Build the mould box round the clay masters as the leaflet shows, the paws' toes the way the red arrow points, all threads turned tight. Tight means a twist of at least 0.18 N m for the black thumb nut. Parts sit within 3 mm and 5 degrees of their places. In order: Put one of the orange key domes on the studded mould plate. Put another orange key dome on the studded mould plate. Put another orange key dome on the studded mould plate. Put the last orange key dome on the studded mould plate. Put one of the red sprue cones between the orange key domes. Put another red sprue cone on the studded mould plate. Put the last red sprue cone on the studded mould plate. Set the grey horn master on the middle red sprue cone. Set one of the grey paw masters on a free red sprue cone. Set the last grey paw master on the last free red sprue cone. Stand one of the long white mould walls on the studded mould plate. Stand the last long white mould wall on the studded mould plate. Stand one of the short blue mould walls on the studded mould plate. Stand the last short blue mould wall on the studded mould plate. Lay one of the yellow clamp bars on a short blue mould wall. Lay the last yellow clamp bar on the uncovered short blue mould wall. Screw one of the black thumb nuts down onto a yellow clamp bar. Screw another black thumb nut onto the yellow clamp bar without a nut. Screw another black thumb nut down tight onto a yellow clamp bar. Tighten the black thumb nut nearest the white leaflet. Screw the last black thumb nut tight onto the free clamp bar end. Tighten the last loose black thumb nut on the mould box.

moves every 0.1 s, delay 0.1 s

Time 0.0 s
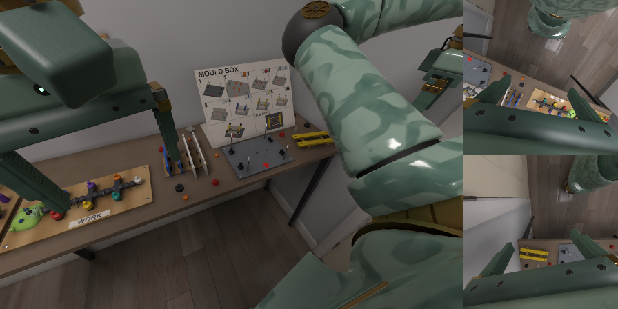C544 R602552334500600500418500442110e531516335 L466541282501600501419501441110e409495240 E464544

hold
L499500499
L494502497499499499500
R500499499 L487505493499499497500
L478510488498498495500e473517488
L471515482497497494500e466523483
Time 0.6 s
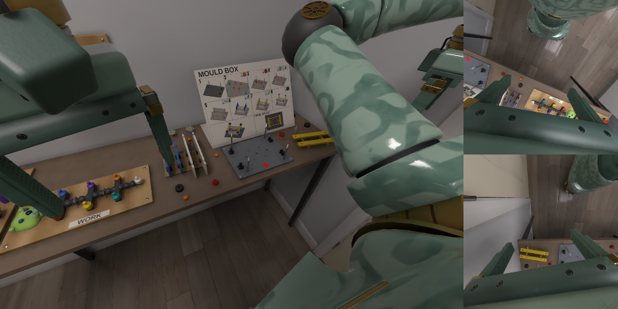C544 R602553334500600500419500442110e531516335 L463542281503600500420502440110e405496238 E464544

L466520477496496493500e461529476
L465524471495495492500e459533468
L465529465494494491500e461538463
Re500501500 L467532459494493492500e464539456
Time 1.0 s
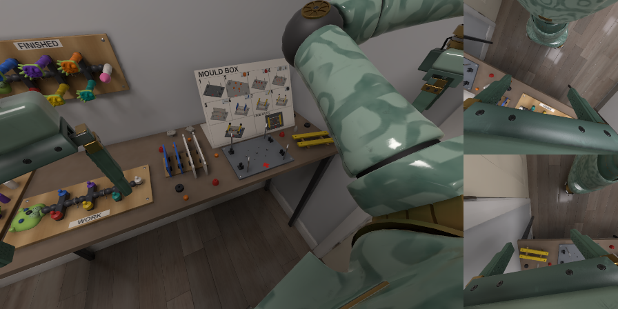C544 R602552334500600500419500442110e531516334 L448552269516599494425508434110e385513223 E464544

L471533455493493493500e470537450
L477532454493494493500e478535450
L484529455494494494500e485531451
L490526458494494496500e491526457
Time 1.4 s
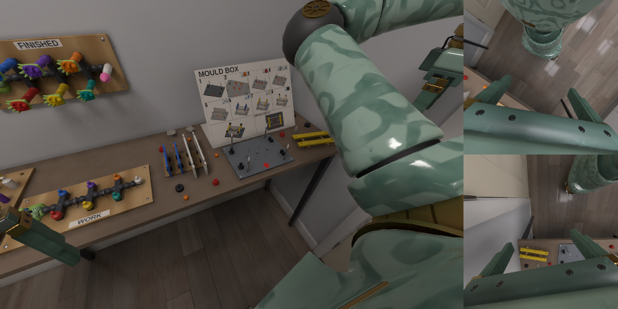C544 R602552334500600500419500442110e532516335 L437565253526596488432510427110e376526207 E464544

L494520464494495497500e495520463
L497514472495497498500
L499508482497498498500
L500504492
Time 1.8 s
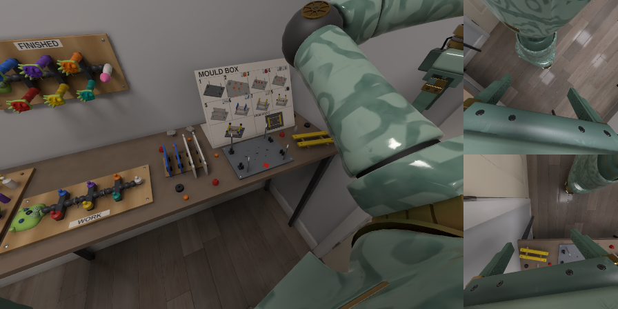C544 R602552334500600500419500442110e532516335 L434575236533593483439507421110e373535188 E464544

L500501497
hold
L500499500
hold
hold
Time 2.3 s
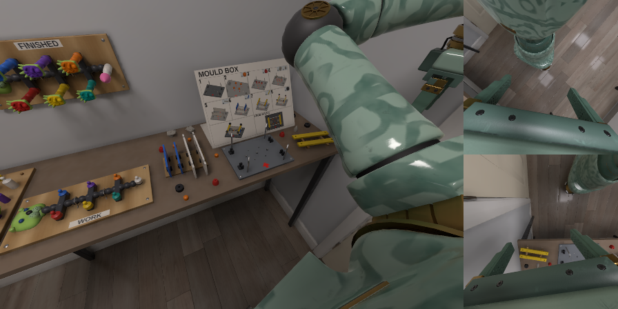C544 R602552334500600500418500442110e531516335 L434575235534593483439507421110e373535188 E464544

L500500500
L498502500500498500500
L495508501500493499500
L490515502501486499500
L483523501501479499500
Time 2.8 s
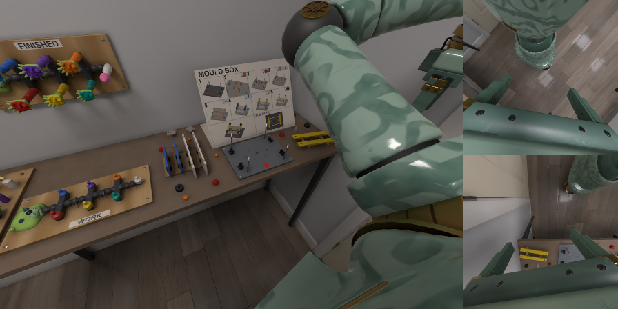C544 R602552334500600500419500442110e531516335 L432578235536592485445508417110e373538183 E464544

L476530498501474499500
L469536493500470501500
L462540485499467504500
L458542474498466507500
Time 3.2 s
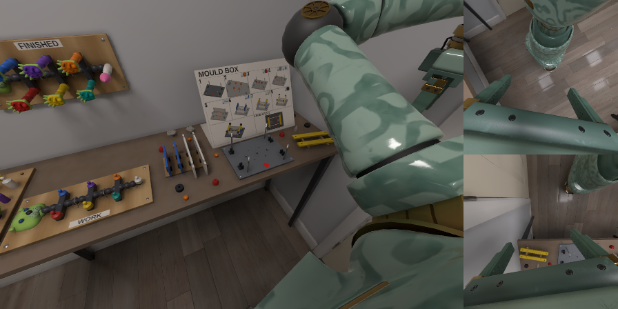C544 R602552334500600500419500442110e532516335 L423590234539592499477508403110e377542168 E464544

L455541463496468511500
Re500500501 L455536454495472513500e532482452
L457529449494476514500e532474459
L462520447493481515500e530471469
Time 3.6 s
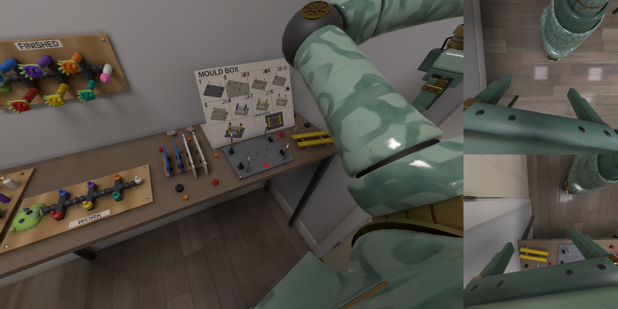C544 R602553334500600500419500442110e532516335 L403608220524597509524503403110e389539145 E464544

L469513451493486514500e526473477
L477506460495490511500e521476486
L485502472496494508500
L492500486
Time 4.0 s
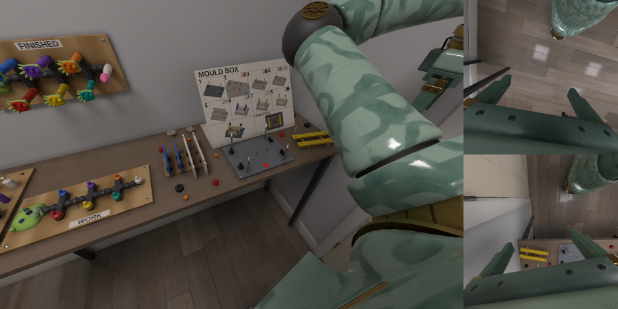C544 R602552334500600500418500442110e531516335 L390614199503600503545501411110e400527134 E464544

L497500496499499502500
hold
hold
hold
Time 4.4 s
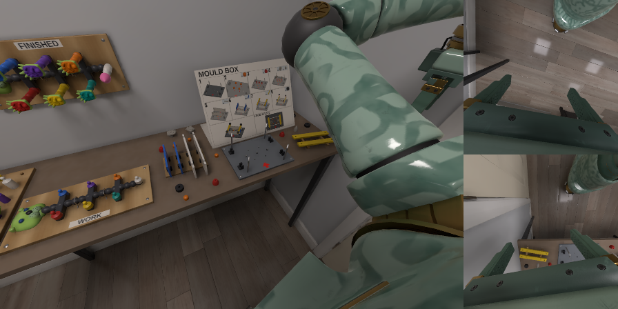C544 R602552334500600500418500442110e532516335 L388614195499600501547501412110e402525133 E464544

hold
R500502497498499498500e496503500
R501504493493499494500e491505499
R502506489489498490500e483512499
R504507485485497486500e476518498
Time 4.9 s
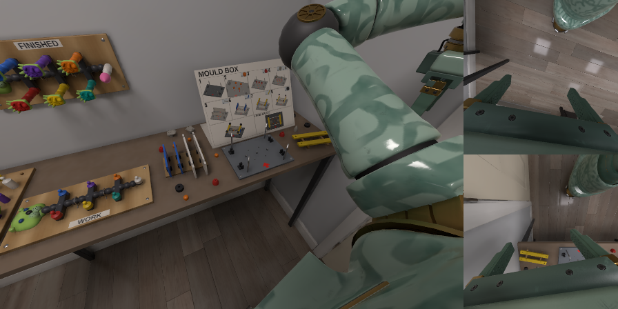C544 R602554332506600493419501441110e527519334 L388614195499600501547501412110e402525133 E464544

R506507482482495481500e472523496
R510504482481494477500e469528494
R512501485480493473500e467534491
R514496489481491470500e466535487
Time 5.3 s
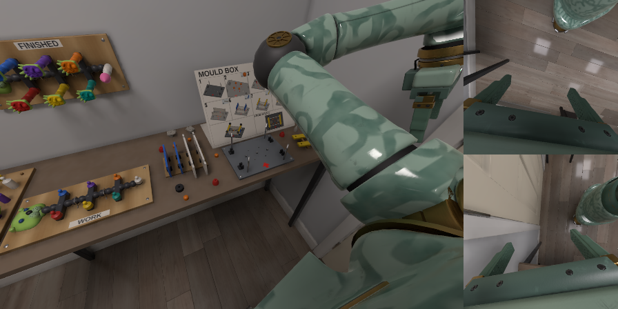C544 R605556326531591473424507435110e518527333 L388614195499600501547501412110e402525133 E464544

R514492495483489470500e467536484
R512490501485488471500e470535482
R509489506488487473500e474533481
R505490509490487476500e478529481
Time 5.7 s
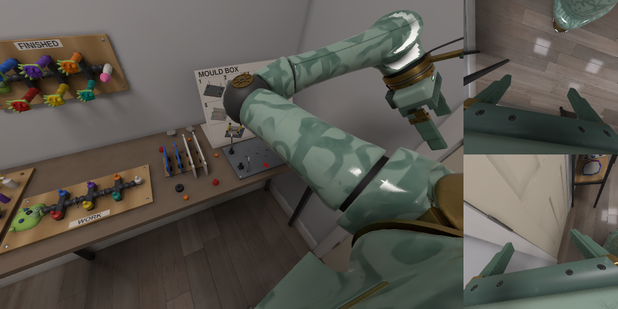C544 R610553324570559461441518421110e504542327 L388614195499600501547501412110e402525133 E464544

R503491510492488481500e483524483
R501494509495491486500e489518487
R500497506497494492500e493511491
R500498503498497496500e497505496
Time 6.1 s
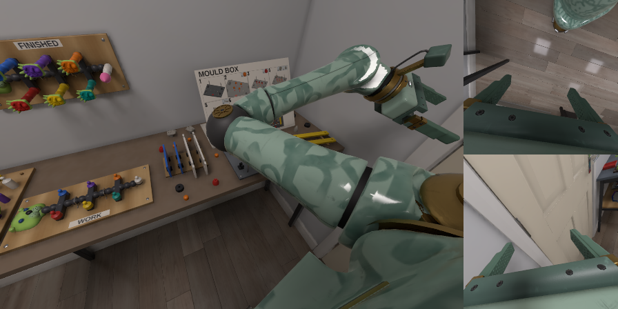C544 R612549328591530470463523410110e496553319 L388614195499600501547501412110e402525133 E464544

hold
R501500500
hold
hold
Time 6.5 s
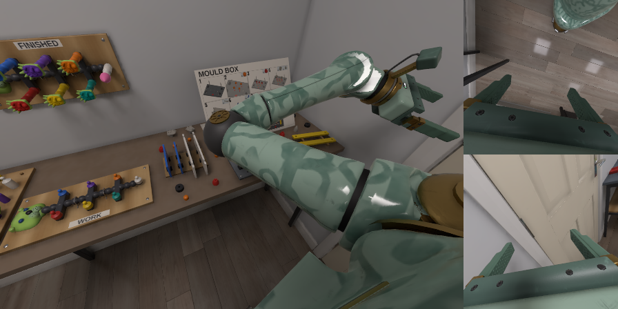C544 R612549329592528471465523409110e496553319 L388614195499600501547501412110e402525133 E464544

hold
hold
R501496501501499499500
R503488506501497496500
R505478511501494492500
